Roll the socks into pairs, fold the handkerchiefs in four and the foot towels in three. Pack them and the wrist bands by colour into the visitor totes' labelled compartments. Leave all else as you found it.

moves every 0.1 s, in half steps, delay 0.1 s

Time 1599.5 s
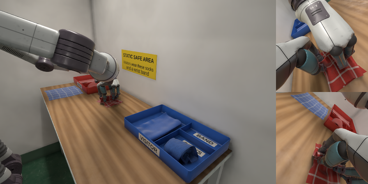C521 R439609499504600503441500581000t522545654i534563655m507565656e448515374 L455610510496600497441500581000t522453654i529434656m504441654e335548519

R500480500500500500500 L500478502500500502500
R500482498 L500482502500500502500
R500484498500500498500 L500482500
R500488498e504486497 L500488500498500502500
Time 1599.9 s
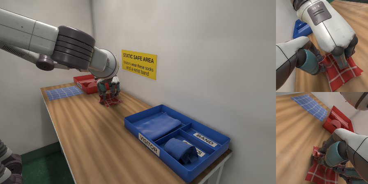C521 R439605499505600503441500581000t522545654i534563655m507565656e449513373 L455605510495600497441500581000t522453654i529434656m504441654e335547520

R498492500e504488498 L500490502
R500496500 L500496502500500502500
hold
hold
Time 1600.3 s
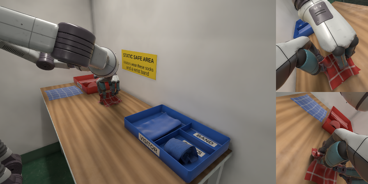C521 R439604499506600503441501581000t522545654i534563655m507565656e449512373 L454604510494600496441500581000t522453654i529434656m504441654e336546520

hold
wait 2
R498492500 L500492500
R498480500 L500480500
R500466500 L500466500
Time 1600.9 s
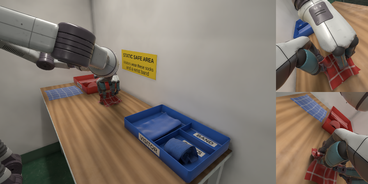C521 R439602499505600503441500581000t522545654i534563655m507565656e450510372 L454602510494600496441500581000t522453654i529434656m504441654e336546521

R500462500 L500462500
R500458498 L500458500
R500456500e507472493 L500456500
R500454500e507470493 L500454500
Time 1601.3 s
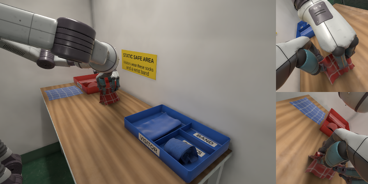C521 R439594499506600504441500581000t522545654i534563655m507565656e451506371 L454594510494600496441500581000t522453654i529434656m504441654e335544523

R500454500e507474493 L500454500
R500454500e507476493 L500454500
R500454500e507476493 L500454500
R502452500e505476493 L500452500
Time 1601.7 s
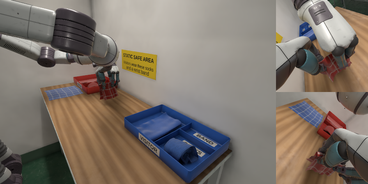C521 R439584499506600503441501581000t522545654i534563655m507565656e453500370 L454584510494600496441500581000t522453654i529434656m504441654e336541525

R500454500e505478495 L500456500
R500460500e505478495 L500458500
R500464500e502480496 L500462500
R500472500e502486496 L500470500
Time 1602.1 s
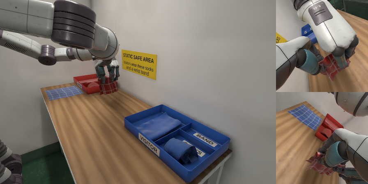C521 R439575499506600503441501581000t522545654i534563655m507565656e453496369 L454575510494600496441499581000t522453654i529434656m504441654e336538527

R500478502e502490496 L502478500
R500492500e500496498 L500494500
Re500498498
hold
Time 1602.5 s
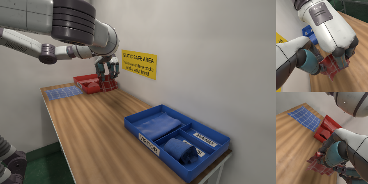C521 R439571499506600503441501581000t522545654i534563655m507565656e454494368 L454571510494600496441500581000t522453654i529434656m504441654e337537528

hold
hold
hold
B500501500
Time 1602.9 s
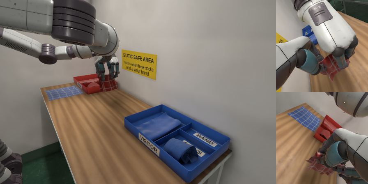C521 R439571499506600503441500581000t522545654i534563655m507565656e454495368 L454571510494600496441500581000t522453654i529434656m504441654e337537528

B500505500
B500511500
B501517499
R495500505500500500500 B501522499
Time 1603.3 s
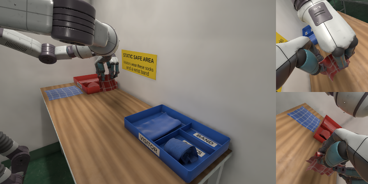C521 R438571501505600504441500581000t522545654i534563655m507565656e451495371 L453571512494600497441499581000t522453654i529434656m504441654e335537531

B501527500
B501531500
R500500500 B501534499
B501536499
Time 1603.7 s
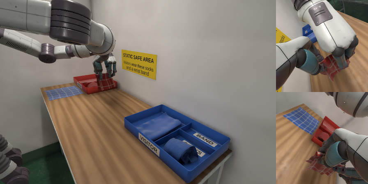C521 R431571511505600504441500581000t522545654i534563655m507565656e444495381 L446571522494600496441499581000t522453654i529434656m504441654e328537541

B501537499
B501537499
B501537499
B501535499
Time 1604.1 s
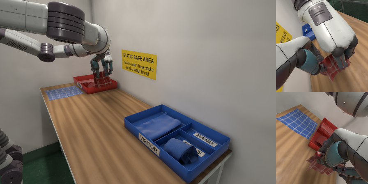C521 R423571523505600504441500581000t522545654i534563655m507565656e435495394 L438571534494600496442500581000t522453654i529434656m504441654e319537554

B501533499
B501529499
B500525500
B500520500
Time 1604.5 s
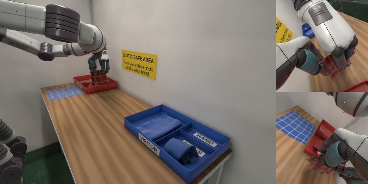C521 R415571534505600503442500581000t522545654i534563655m507565656e428495404 L430571545494600496442500581000t522453654i529434656m504441654e312537564

B500515500
B501510499
hold
L502500498
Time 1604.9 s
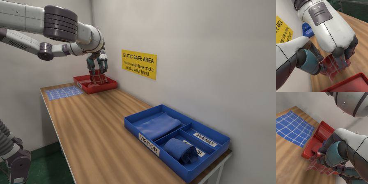C521 R412571539506600503442500581000t522545654i534563655m507565656e425495407 L427571550494600496442500581000t522453654i529434656m504441654e310537568

hold
hold
hold
hold
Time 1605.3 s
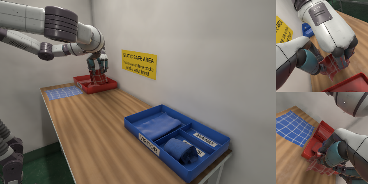C521 R412571538505600504442500581000t522545654i534563655m507565656e426495407 L428571549494600496442499581000t522453654i529434656m504441654e310537568

hold
hold
hold
hold
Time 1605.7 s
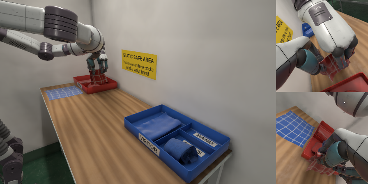C521 R412571538505600504442500581000t522545654i534563655m507565656e426495407 L427571549494600496442500581000t522453654i529434656m504441654e310537568

hold
hold
hold
hold
hold
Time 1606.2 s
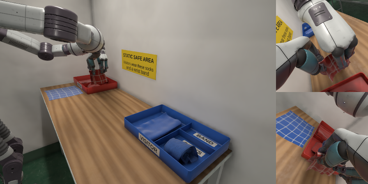C521 R412571538505600504442500581000t522545654i534563655m507565656e426495407 L427571549494600496442500581000t522453654i529434656m504441654e310537568

hold
hold
hold
hold
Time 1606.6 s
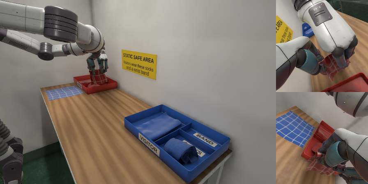C521 R412571538505600504442500581000t522545654i534563655m507565656e426495407 L427571549494600496442500581000t522453654i529434656m504441654e310537568

hold
hold
hold
hold
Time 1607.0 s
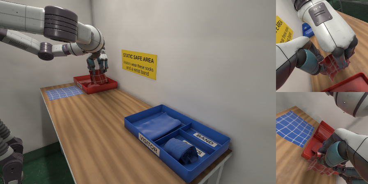C521 R412571538505600504442500581000t522545654i534563655m507565656e426495407 L427571549494600496442500581000t522453654i529434656m504441654e310537568

hold
hold
hold
hold
hold
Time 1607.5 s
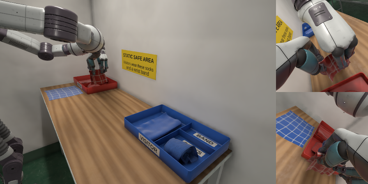C521 R412571538505600504442500581000t522545654i534563655m507565656e426495407 L427571549494600496442500581000t522453654i529434656m504441654e310537568

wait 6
R496492516502500500500 L496490516502500500500
R492490531506500503500 L492490531506500503500
R487494545508500503500 L486492547508500503500
R482502552507500505500 L482502552507500505500
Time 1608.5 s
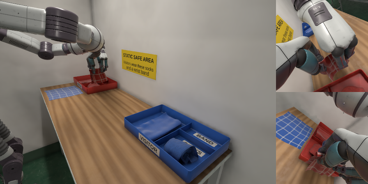C521 R411570544504600507442497581000t522545654i534563655m507565656e425496411 L426569555493600500442496581000t522453654i529434656m504441654e309535570

R479502558507498505500e493518543 L479502558507500507500
R480500562509498505500e490516545 L480500562509502507500
R478502562509498507500e488520545 L480500562509502507500
R478502562509500507500 L480500562509500507500
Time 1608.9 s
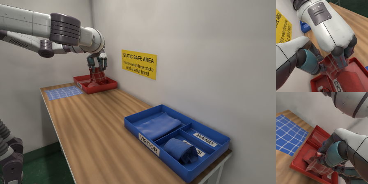C521 R406570557499599512441490580000t522545654i534563655m507565656e423500421 L422570568488599505443489581000t522453654i529434656m504441654e308531573

R479502560509500505500 L478502562509500507500
R478500562511500505500 L478500562509500505500
R478500562511500505500 L478500562509500505500
R478502562509500505500e482524546 L478500562509500507500
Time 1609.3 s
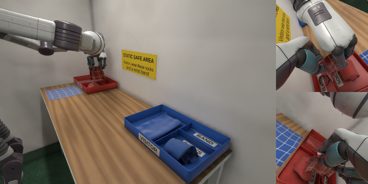C521 R402570570495598519441481579000t522545654i534563655m507565656e420506430 L417570581484598512443481580000t522453654i529434656m504441654e307527577

R478502562509498505500e480520548 L478502562509500507500
R480500562511498507500e478524548 L480502564509502507500
R480502562511500507500e474526545 L480500564511502507500
R479504560509500505500 L479500560509500507500
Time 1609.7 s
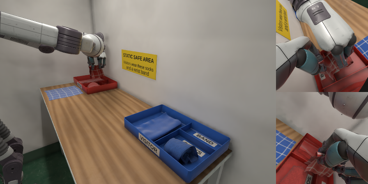C521 R397570583489596526442473577000t522545654i534563655m507565656e415511441 L412570595479596518445473579000t522453654i529434656m504441654e307522579

R479502556509500505500 L481500554509500505500
R482502548507500505500 L484500548507500505500
R487502537506500503500 L487502537507500505500
R491500527506500501500 L491500527
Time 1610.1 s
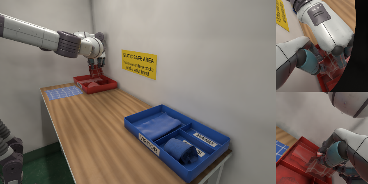C521 R393570594486594530442467575000t522545654i534563655m507565656e410516449 L409570605476594523446467578000t522453654i529434656m504441654e307519581

R496500514 L494500515
hold
R500498500
hold
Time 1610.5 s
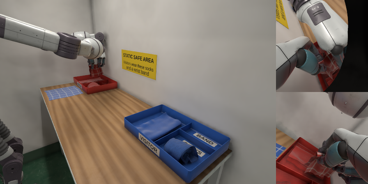C521 R393570596486594532442466574000t522545654i534563655m507565656e409517450 L408570607475594524446466577000t522453654i529434656m504441654e307518581

hold
hold
R500500502 L502500502
R502500502 L504498502
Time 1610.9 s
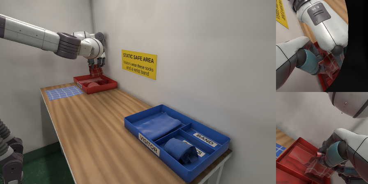C521 R393570596486594532442466574000t522545654i534563655m507565656e409517450 L408570607475594524446466577000t522453654i529434656m504441654e307518581

hold
hold
hold
hold
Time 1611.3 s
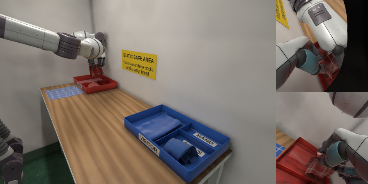C521 R393571596486594532442466574000t522545654i534563655m507565656e409517451 L408570607475594524446466577000t522453654i529434656m504441654e307518581

hold
hold
hold
hold
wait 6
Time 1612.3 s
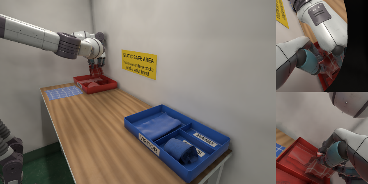C521 R393570596486594532442466574000t522545654i534563655m507565656e409517451 L408570607475594524446466577000t522453654i529434656m504441654e307518581

hold
hold
hold
hold
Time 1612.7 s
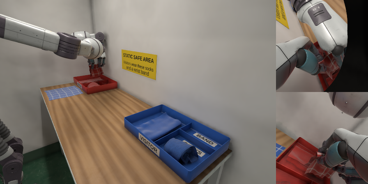C521 R393570596486594532442466574000t522545654i534563655m507565656e409517451 L408570607475594524446466577000t522453654i529434656m504441654e307518581

hold
hold
hold
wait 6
R493502509500500502500 L493502509502500500500
